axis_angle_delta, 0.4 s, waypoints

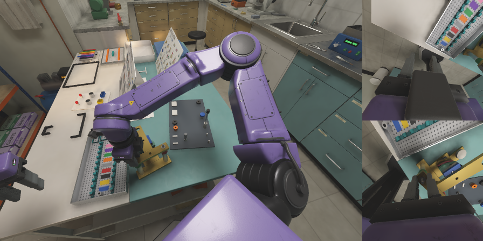R 389 -72 137, 0 0 -100, 78 -62 0, 24. L 454 187 201, 0 0 -100, -16 -99 0, 42. Base. Head -40 49. Camera 110 -50 600, 51 -42 -75, -64 -77 0

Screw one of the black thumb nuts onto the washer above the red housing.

right position: 1.0 -2.2 2.4; rotation: -0.01 0.01 1.00 3.1
left position: 0.0 0.0 0.0; rotation: -0.34 -0.87 0.36 0.1
base: 0.0 0.0 0.0
head: 0.1 0.0
